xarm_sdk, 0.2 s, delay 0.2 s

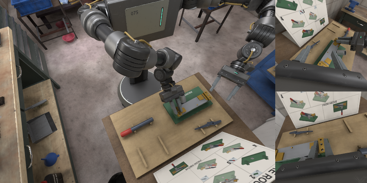R 559 15 88, 80 12 -59, 14 -99 0, 19. L 568 206 172, 48 -67 -57, -82 -58 -1, 70. Camera 719 -231 752, -45 12 -89, 32 95 -4
right.set_servo_cartesian([559.4, 14.6, 88.1, -179.9, -53.5, 8.1])
right.set_gripper_position(148)
left.set_servo_cartesian([568.2, 206.2, 171.7, -179.2, -55.3, -55.6])
left.set_gripper_position(543)

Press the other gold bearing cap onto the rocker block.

right.set_servo_cartesian([559.5, 14.6, 74.1, -179.7, -52.9, 8.5])
right.set_gripper_position(4)
left.set_servo_cartesian([569.0, 206.4, 171.0, -179.3, -55.3, -55.5])
